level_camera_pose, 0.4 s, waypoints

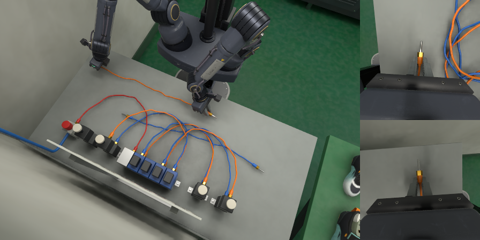R -422 1023 684, -36 92 16, 42 0 91, 13. L 137 1022 421, 32 92 -21, -54 0 -84, 13. Base. Camera 1060, 0 94 35, 100 0 0
R394756421464592516542500591013 L534755355532592479446500416013 B500500500

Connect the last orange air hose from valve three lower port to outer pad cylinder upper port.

R396722408461592500499500600000 L526722347521592467417500445000
